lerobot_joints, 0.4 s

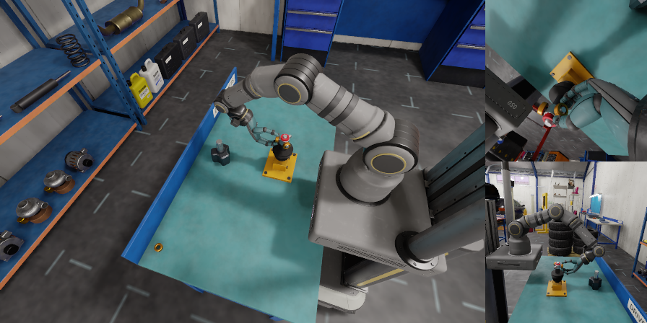R joints 8 59 -13 75 -3 97 -17, 342 -120 154, -100 3 -1, 1 0 -100, 26, tips 12 20 104, 18 59 105, 3 59 105. Torso joints 578. Base. Camera 266 417 747, 21 -55 -81, -95 -31 -4
{"j1.pos": 7.8, "j2.pos": 58.8, "j3.pos": -13.1, "j4.pos": 75.4, "j5.pos": -3.3, "j6.pos": 97.3, "j7.pos": -17.1, "grip.pos": 33, "thumb_x.pos": 12.2, "thumb_y.pos": 20.3, "thumb_z.pos": 104.5, "index_x.pos": 17.7, "index_y.pos": 59.0, "index_z.pos": 105.4, "middle_x.pos": 3.2, "middle_y.pos": 59.4, "middle_z.pos": 104.9, "t1.pos": 578.3, "forward.pos": 0.0, "left.pos": 0.0, "turn_left.pos": 0.0}

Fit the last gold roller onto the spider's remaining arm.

{"j1.pos": 8.0, "j2.pos": 60.4, "j3.pos": -12.9, "j4.pos": 72.1, "j5.pos": -3.1, "j6.pos": 99.0, "j7.pos": -17.0, "grip.pos": 57, "thumb_x.pos": 12.2, "thumb_y.pos": 9.8, "thumb_z.pos": 104.5, "index_x.pos": 17.7, "index_y.pos": 68.6, "index_z.pos": 105.4, "middle_x.pos": 3.2, "middle_y.pos": 68.7, "middle_z.pos": 104.9, "t1.pos": 578.2, "forward.pos": 0.1, "left.pos": 0.1, "turn_left.pos": 0.0}
